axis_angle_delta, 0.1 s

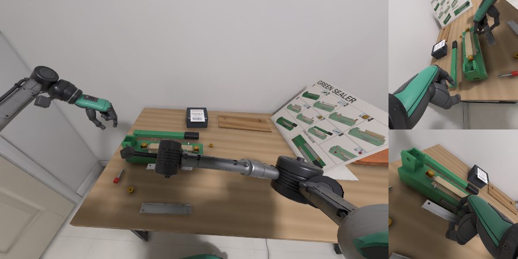R 429 17 64, -2 11 -99, 97 -23 -4, 12, tips 17 27 107, 17 65 108, 7 44 64, -10 41 57, -22 41 52. L 616 253 143, 0 0 -100, -20 98 0, 14, tips 15 -26 124, 15 -67 126, 6 -44 75, -10 -40 66, -21 -39 60. Base. Head -10 33. Camera 149 -15 490, 74 -15 -66, -17 -98 2

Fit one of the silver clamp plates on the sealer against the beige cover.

right position: 4.1 -0.4 2.2; rotation: 0.33 0.94 0.00 3.1; gripper: 0.0; thumb: 0.0 0.4 -0.2; index: 0.1 -0.5 -0.2; middle: 0.0 0.1 0.0; ring: -0.1 0.1 -0.1; little: 0.0 0.0 0.0
left position: 0.0 0.0 0.0; gripper: 1.5; thumb: 0.0 0.0 0.0; index: 0.0 0.0 0.0; middle: 0.0 0.0 0.0; ring: 0.0 0.0 0.1; little: 0.1 0.0 0.0
base: 0.0 0.0 0.0
